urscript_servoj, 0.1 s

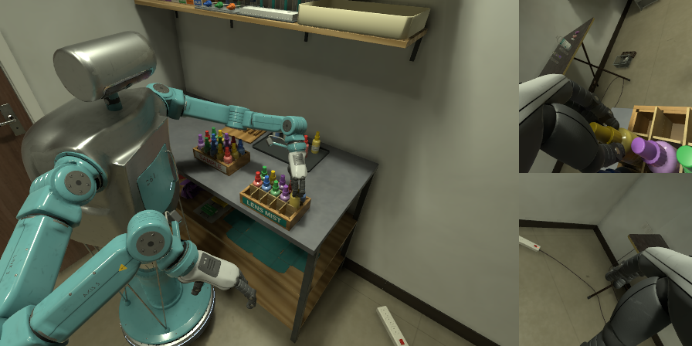R joints 37 72 -11 130 65 -87 41, 439 -349 200, 0 0 -100, 100 0 0, 96, tips 15 -12 123, 21 106 124, 4 106 125. L joints 72 26 -54 76 82 -71 -33, 582 86 121, 4 -5 -100, -31 95 -6, 15, tips 15 -32 124, 23 -61 125, 5 -62 125. Torso joints 300. Base. Camera 548 -621 752, -10 78 -62, 99 14 1
servoj([0.6386, 1.2651, -0.1853, 2.2684, 1.1309, -1.5239, 0.7146]) # right
rq_move(0) # right
set_thumb([0.015, -0.012, 0.123]) # right
set_index([0.021, 0.106, 0.124]) # right
set_middle([0.004, 0.106, 0.125]) # right
servoj([1.2631, 0.4493, -0.9420, 1.3344, 1.4248, -1.2473, -0.5827]) # left
rq_move(215) # left
set_thumb([0.015, -0.032, 0.124]) # left
set_index([0.023, -0.061, 0.125]) # left
set_middle([0.005, -0.062, 0.125]) # left
set_torso([0.300])
set_base([0.000, 0.000, 0.0000])

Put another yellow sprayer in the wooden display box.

servoj([0.6374, 1.2659, -0.1843, 2.2689, 1.1313, -1.5232, 0.7149]) # right
servoj([1.2232, 0.4457, -0.9483, 1.3203, 1.4096, -1.2120, -0.6123]) # left
rq_move(255) # left
set_thumb([0.015, -0.051, 0.118]) # left
set_index([0.022, -0.050, 0.121]) # left
set_middle([0.005, -0.051, 0.121]) # left
